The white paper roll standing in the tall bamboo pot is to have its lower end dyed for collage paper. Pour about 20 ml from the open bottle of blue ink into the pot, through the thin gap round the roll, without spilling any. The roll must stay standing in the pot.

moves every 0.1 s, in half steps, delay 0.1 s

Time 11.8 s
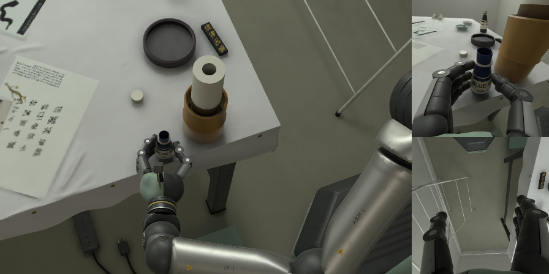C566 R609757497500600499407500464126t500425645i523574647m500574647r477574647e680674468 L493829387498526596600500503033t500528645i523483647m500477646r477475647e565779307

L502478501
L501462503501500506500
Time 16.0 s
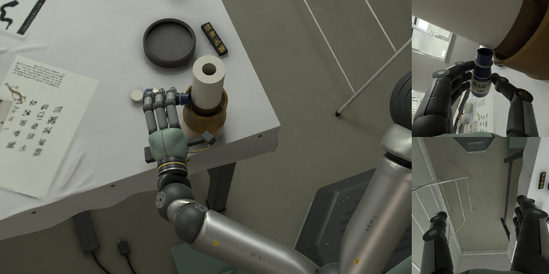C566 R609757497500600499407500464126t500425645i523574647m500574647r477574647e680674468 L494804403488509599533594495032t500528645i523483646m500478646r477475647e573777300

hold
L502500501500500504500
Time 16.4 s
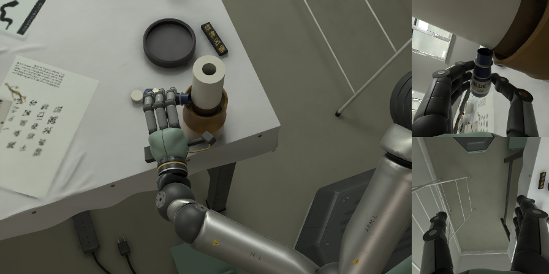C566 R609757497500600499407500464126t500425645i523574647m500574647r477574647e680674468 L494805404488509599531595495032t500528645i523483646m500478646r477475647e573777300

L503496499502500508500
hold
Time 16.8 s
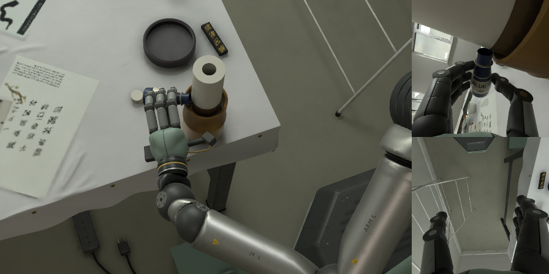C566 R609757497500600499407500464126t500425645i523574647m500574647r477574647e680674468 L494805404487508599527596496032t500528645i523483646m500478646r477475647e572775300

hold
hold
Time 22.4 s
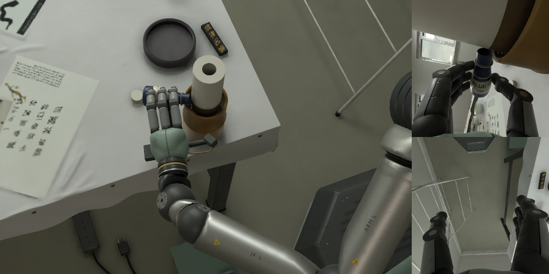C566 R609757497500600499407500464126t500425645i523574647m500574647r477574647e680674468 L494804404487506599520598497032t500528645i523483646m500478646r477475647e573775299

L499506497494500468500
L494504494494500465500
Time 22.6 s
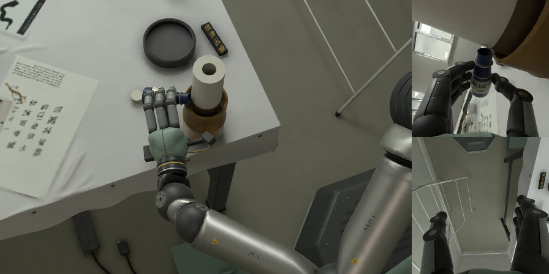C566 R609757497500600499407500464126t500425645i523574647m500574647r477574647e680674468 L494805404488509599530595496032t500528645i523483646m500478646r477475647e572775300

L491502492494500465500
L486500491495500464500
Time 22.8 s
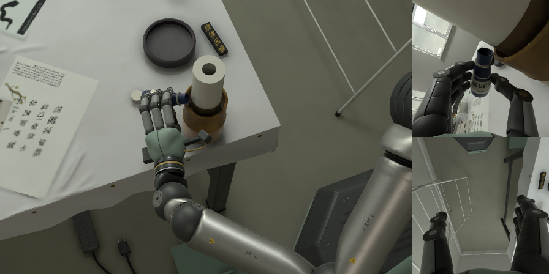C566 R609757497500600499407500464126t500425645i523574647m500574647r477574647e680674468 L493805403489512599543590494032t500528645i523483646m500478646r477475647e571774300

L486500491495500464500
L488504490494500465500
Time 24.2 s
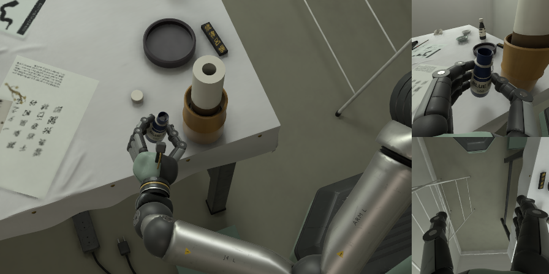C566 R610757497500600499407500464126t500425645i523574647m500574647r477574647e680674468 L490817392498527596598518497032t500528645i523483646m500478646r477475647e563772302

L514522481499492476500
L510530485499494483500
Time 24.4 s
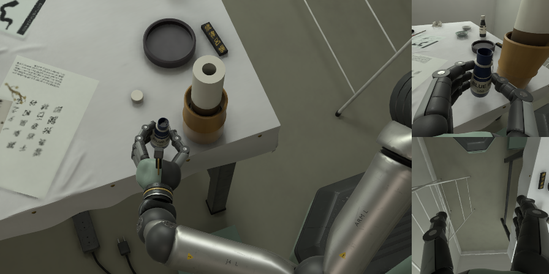C566 R609757497500600499407500464126t500425645i523574647m500574647r477574647e680674468 L492819390498528596600507500032t500528645i523483646m500478646r477475647e564772302

L508538491499496490500
L505536496
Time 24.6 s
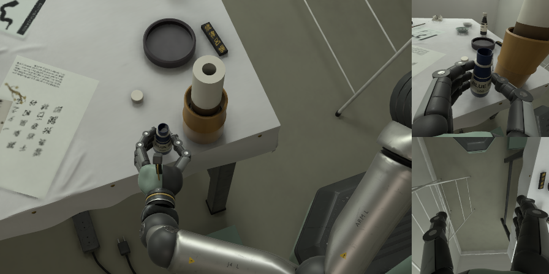C566 R610757497500600499407500464126t500425645i523574647m500574647r477574647e680674468 L493823388498529596600501502032t500528645i523483646m500478646r477475647e565773302

L502528497499500497500
L501514498
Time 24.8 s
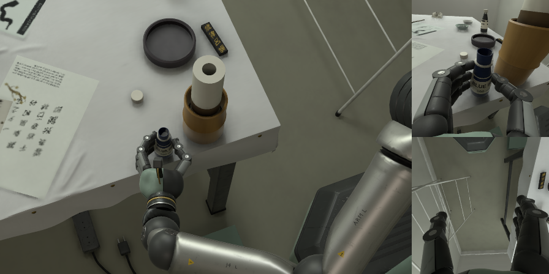C566 R609757497500600499407500464126t500425645i523574647m500574647r477574647e680674468 L493827388497529596600500503032t500528645i523483646m500478646r477475647e565774303

L503504499
L503502499
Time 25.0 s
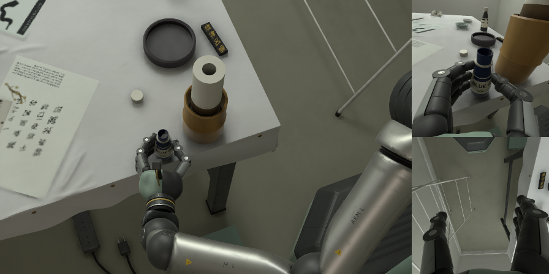C566 R609757497500600499407500464126t500425645i523574647m500574647r477574647e680674468 L493829388498529596600499503032t500528645i523483646m500478646r477475647e564774304

hold
L503502499
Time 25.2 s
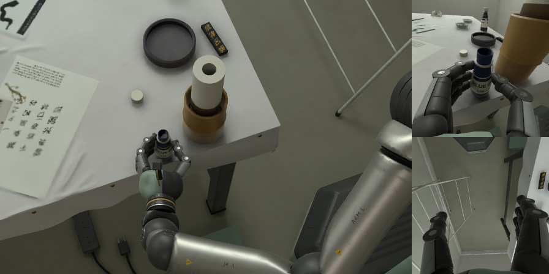C566 R610757497500600499407500464126t500425645i523574647m500574647r477574647e680674468 L493829388498528596600499503032t500528645i523483646m500478646r477475647e564774304

hold
hold
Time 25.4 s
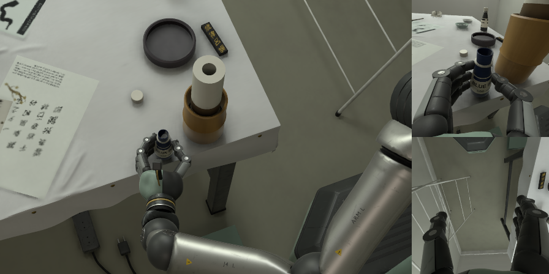C566 R610757497500600499407500464126t500425645i523574647m500574647r477574647e680674468 L493829388498528596600499503032t500528645i523483646m500478646r477475647e563774304

L503498499
hold
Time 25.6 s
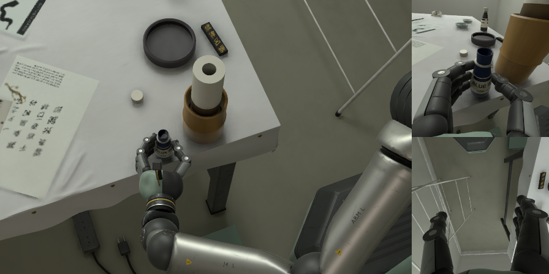C566 R610757497500600499407500464126t500425645i523574647m500574647r477574647e680674468 L493829388498528596600499503032t500528645i523483646m500478646r477475647e563774304

hold
hold
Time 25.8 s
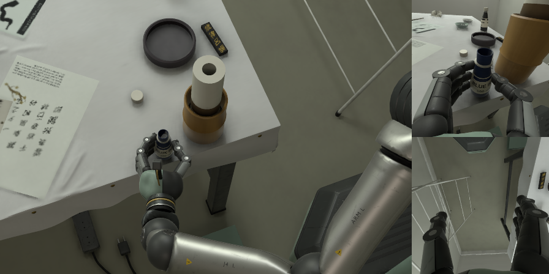C566 R609757497500600499407500464126t500425645i523574647m500574647r477574647e680674468 L493829388498529596600499503032t500528645i523483646m500478646r477475647e564774304

L503498499
hold
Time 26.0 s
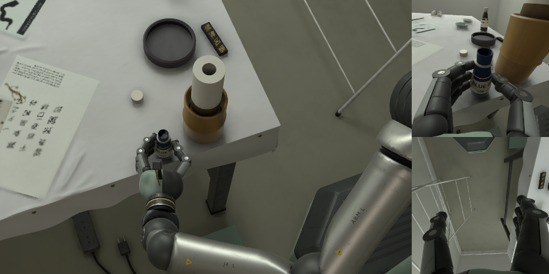C566 R610757497500600499407500464126t500425645i523574647m500574647r477574647e680674468 L493829388498529596600499503032t500528645i523483646m500478646r477475647e564774304

hold
hold
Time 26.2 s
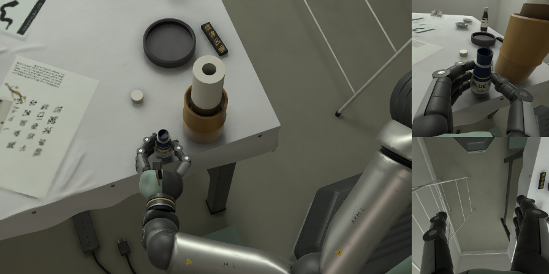C566 R610757497500600499407500464126t500425645i523574647m500574647r477574647e680674468 L493829388498529596600499503032t500528645i523483646m500478646r477475647e564774304

Lt500489497i500505499m500506499r500506499
Lt500497500i500502500m500502500r500502500
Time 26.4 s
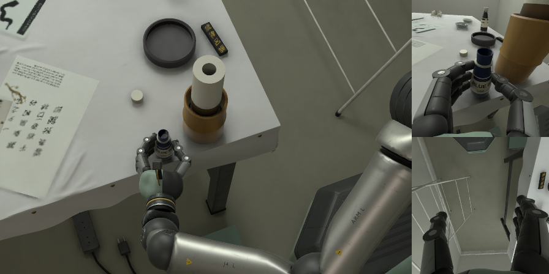C566 R610757497500600499407500464126t500425645i523574647m500574647r477574647e680674468 L493829388498529596600499503032t500528645i523483646m500478646r477475647e564774304

Lt500501500i500499500m500499500r500499500
hold
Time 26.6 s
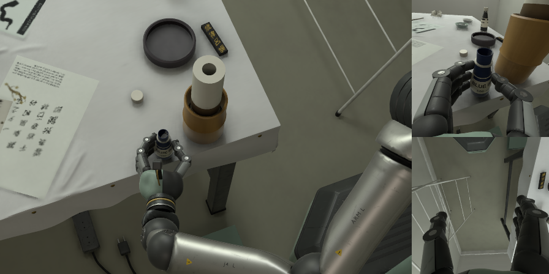C566 R610757497500600499407500464126t500425645i523574647m500574647r477574647e680674468 L493829388498529596600499503033t500528645i523483647m500477647r477474647e564774304

Lt500501500i500499500m500499500r500499500
Li500499500m500499500r500499500
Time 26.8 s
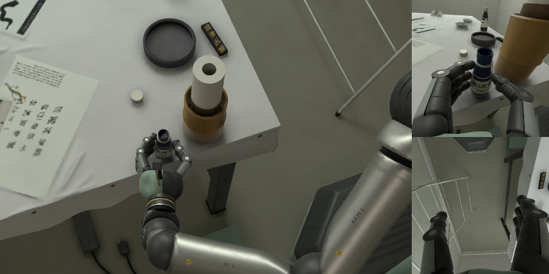C566 R610757497500600499407500464126t500425645i523574647m500574647r477574647e680674468 L493829388498529596600499503036t500530645i523482647m500476646r477474647e564774304

Lt500503500i500496500m500496500r500497500
Lt500508500i500490500m500491500r500493500
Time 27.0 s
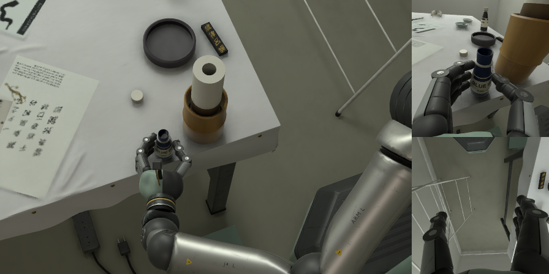C566 R610757497500600499407500464126t500425645i523574647m500574647r477574647e680674468 L493829388498529596600499503036t500530645i523481647m500476647r477473647e564774304

Lt500512500i500484500m500489500r500490500
Lt500512500i500482500m500488500r500489500
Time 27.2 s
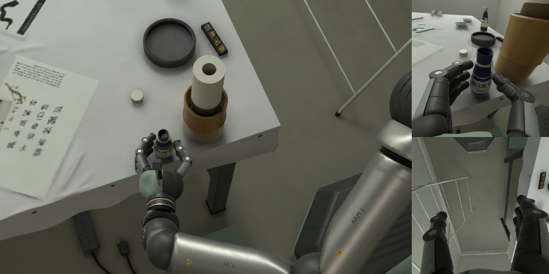C566 R609757497500600499407500464126t500425645i523574647m500574647r477574647e680674468 L493829388498529596600499503044t500533645i523476647m500471647r477470647e564774304

Lt500512500i500483500m500488500r500488500
Lt500510500i500487500m500489500r500490500
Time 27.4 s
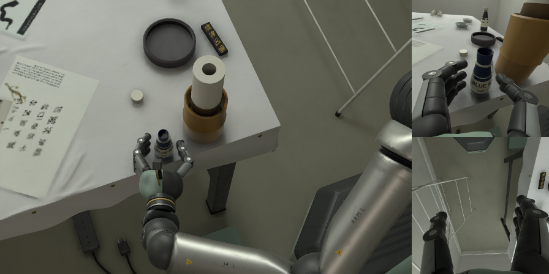C566 R609757497500600499407500464126t500425645i523574647m500574647r477574647e680674468 L493829388498529596600499503058t500540645i523466647m500464647r477463647e564774304

Lt500506500
hold
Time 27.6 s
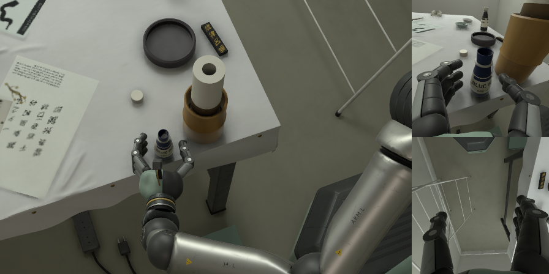C566 R609757497500600499407500464126t500425645i523574647m500574647r477574647e680674468 L493829388498529596600499503070t500545645i523458647m500458647r477457647e564774304

Lt500501500
hold
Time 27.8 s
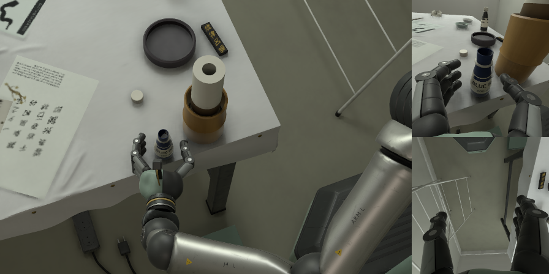C566 R609757497500600499407500464126t500425645i523574647m500574647r477574647e680674468 L493829388498529596600499503074t500547645i523456647m500456647r477455647e564774304

hold
hold
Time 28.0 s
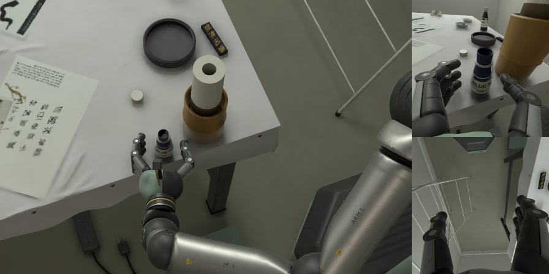C566 R609757497500600499407500464126t500425645i523574647m500574647r477574647e680674468 L493829388498529596600499503074t500547645i523455647m500455647r477455647e564774304

L502496497
L502496485
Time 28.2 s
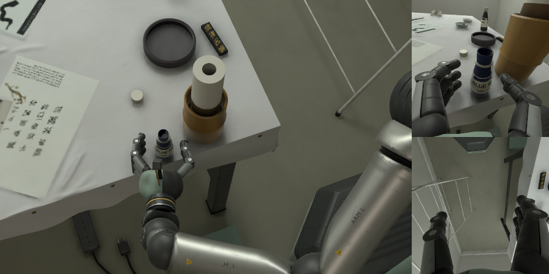C566 R609757497500600499407500464126t500425645i523574647m500574647r477574647e680674468 L493829388498529596600499503074t500547645i523455647m500455647r477455647e564774304

L503494473
L503488462
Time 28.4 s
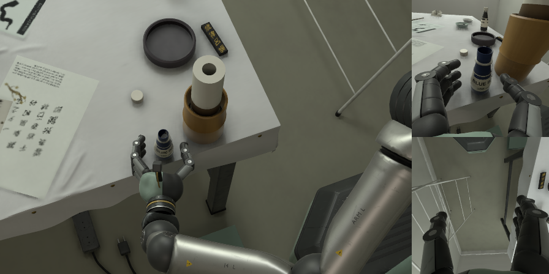C566 R609757497500600499407500464126t500425645i523574647m500574647r477574647e680674468 L493829386498529596600499503074t500547645i523455647m500455647r477455647e564774304

L504480453
L503464450
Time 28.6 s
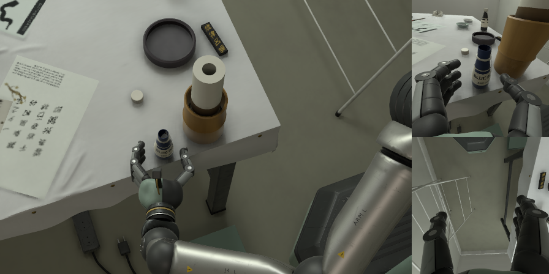C566 R609757497500600499407500464126t500425645i523574647m500574647r477574647e680674468 L493827381498529596600499503074t500547645i523455647m500455647r477455647e564772302

L503448450
L506436449
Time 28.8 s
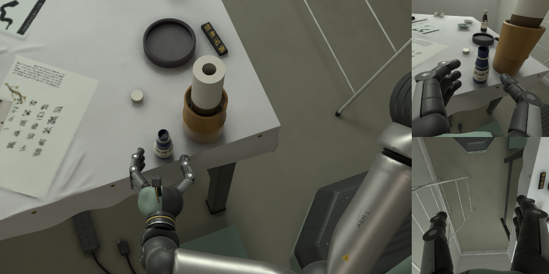C566 R609757497500600499407500464126t500425645i523574647m500574647r477574647e680674468 L493823376498529596600499503074t500547645i523455647m500455647r477455647e565769299

L505430451
L503436457
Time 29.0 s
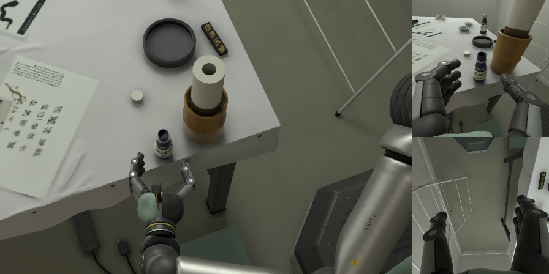C566 R610757497500600499407500464126t500425645i523574647m500574647r477574647e680674468 L493816371498529596600499503074t500547645i523455647m500455647r477455647e567766296

L504446464
L503460473
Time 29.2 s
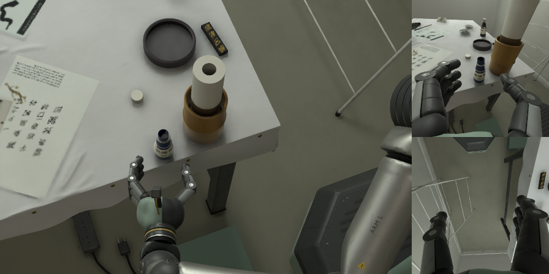C566 R610757497500600499407500464126t500425645i523574647m500574647r477574647e680674468 L494809366498529596600499503074t500547645i523455647m500455647r477455647e569762293

L502472482
L503484492
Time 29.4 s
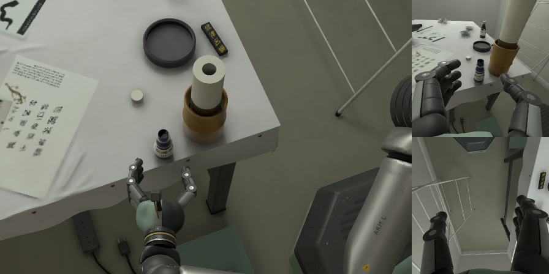C566 R610757497500600499407500464126t500425645i523574647m500574647r477574647e680674468 L493805364497529596600499503074t500547645i523455647m500455647r477455647e569759291

L502494497
hold
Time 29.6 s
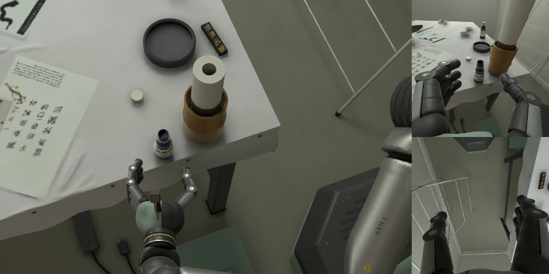C566 R609757497500600499407500464126t500425645i523574647m500574647r477574647e680674468 L494804363498529596600499503074t500547645i523455647m500455647r477455647e570758291

hold
hold
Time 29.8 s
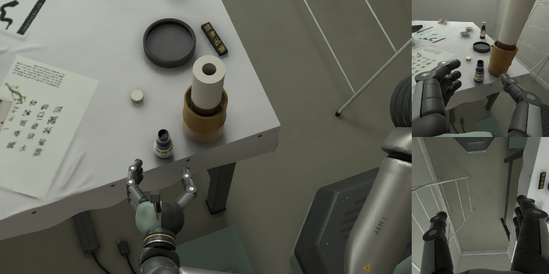C566 R609757497500600499407500464126t500425645i523574647m500574647r477574647e680674468 L493804363498529596600499503074t500547645i523455647m500455647r477455647e570758291

hold
hold
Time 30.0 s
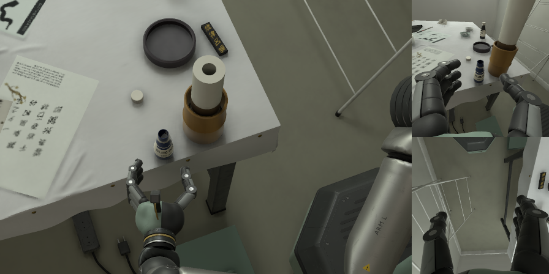C566 R609757497500600499407500464126t500425645i523574647m500574647r477574647e680674468 L493804363498529596600499503074t500547645i523455647m500455647r477455647e569758291

hold
hold
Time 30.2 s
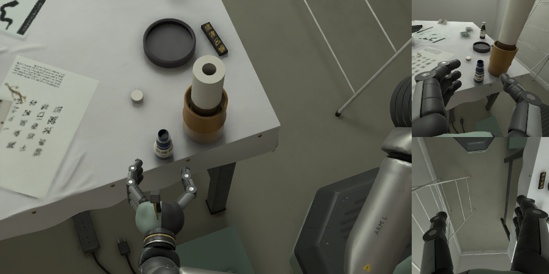C566 R609757497500600499407500464126t500425645i523574647m500574647r477574647e680674468 L493804363498529596600499503074t500547645i523455647m500455647r477455647e569758291

hold
hold
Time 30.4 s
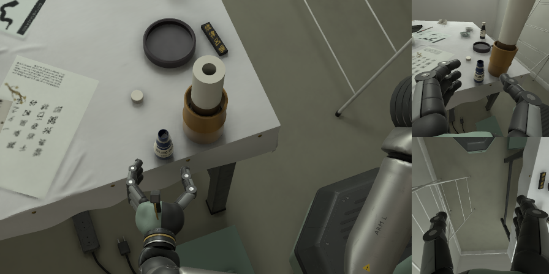C566 R609757497500600499407500464126t500425645i523574647m500574647r477574647e680674468 L493804363498529596600499503074t500547645i523455647m500455647r477455647e569758291

hold
hold
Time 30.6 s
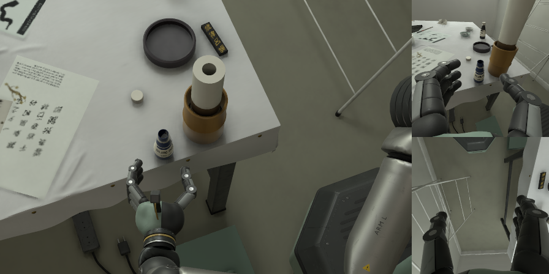C566 R609757497500600499407500464126t500425645i523574647m500574647r477574647e680674468 L493804363498529596600499503074t500547645i523455647m500455647r477455647e569758291

hold
hold
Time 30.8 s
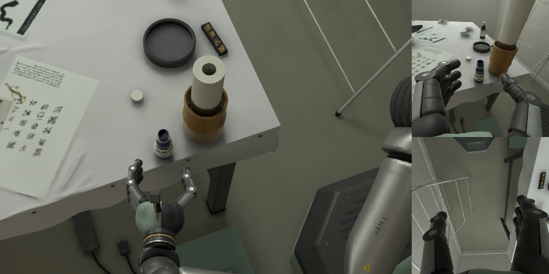C566 R609757497500600499407500464126t500425645i523574647m500574647r477574647e680674468 L493804363498529596600499503074t500547645i523455647m500455647r477455647e569758291

hold
hold
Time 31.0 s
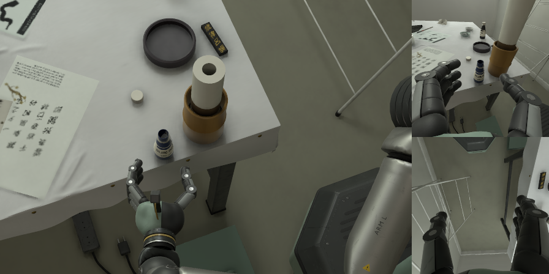C566 R609757497500600499407500464126t500425645i523574647m500574647r477574647e680674468 L493804363498529596600499503074t500547645i523455647m500455647r477455647e569758291

hold
hold
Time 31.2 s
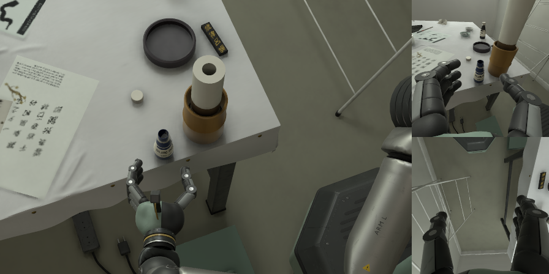C566 R609757497500600499407500464126t500425645i523574647m500574647r477574647e680674468 L493804363498529596600499503074t500547645i523455647m500455647r477455647e569758291

done
